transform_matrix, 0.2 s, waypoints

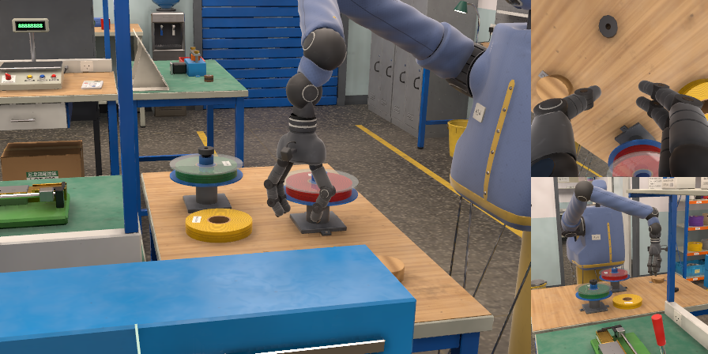R 714 176 133, 2 2 -100, 70 -72 0, 61, tips 0 -43 177, 15 41 178, -15 41 178. Camera 1161 1610 676, -24 -92 -30, -97 25 1
matrix: 0.719 0.695 0.020 0.714 0.695 -0.719 0.016 0.176 0.026 0.002 -1.000 0.133; gripper: 0.061; thumb: 0.000 -0.043 0.177; index: 0.015 0.041 0.178; middle: -0.015 0.041 0.178

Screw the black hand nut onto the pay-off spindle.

matrix: 0.649 0.761 0.020 0.740 0.761 -0.649 0.011 0.222 0.021 0.008 -1.000 0.114; gripper: 0.062
